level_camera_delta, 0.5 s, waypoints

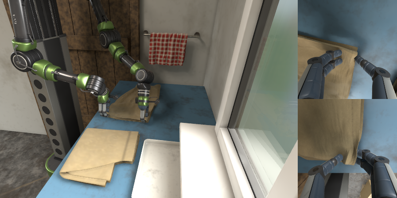R -239 577 881, 1 100 9, -14 9 -99, 25, tips 0 -20 146, 12 24 146, -12 21 147. L -18 576 832, 3 99 16, -13 16 -98, 30, tips 0 27 146, 12 -22 147, -12 -19 147. Base. Camera 597, 1 48 88, 100 -2 0

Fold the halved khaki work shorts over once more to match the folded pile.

R500504508507500500483t500510500i500494501m500491500 L500505509511500499484t500492501i500510500m500509500 B500500500
